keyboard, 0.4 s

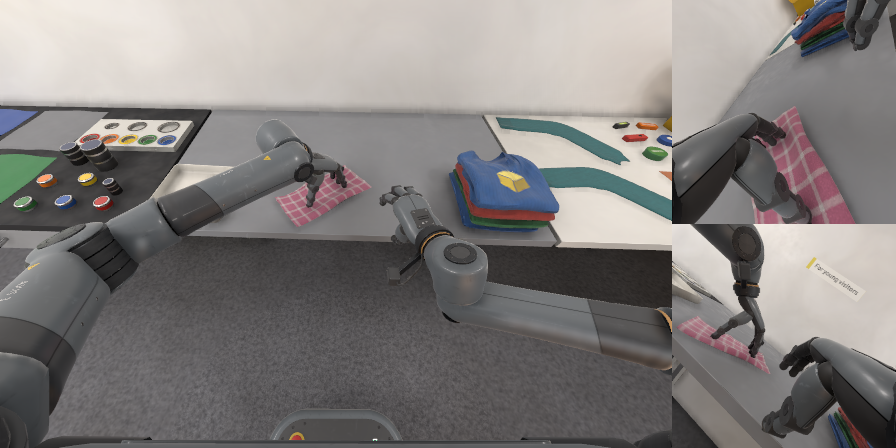R 124 452 393, -12 82 56, -18 -57 80, 68, tips 17 4 124, 27 88 125, 6 89 125, -16 89 121. L -27 499 532, 1 100 2, -72 2 -70, 96, tips 17 11 122, 29 -105 124, 6 -105 125, -18 -105 121. Base. Head 0 50. Camera 1294, 0 77 64, 100 0 0

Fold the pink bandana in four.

L> d1 s1 q10 x1 index 0 1 0
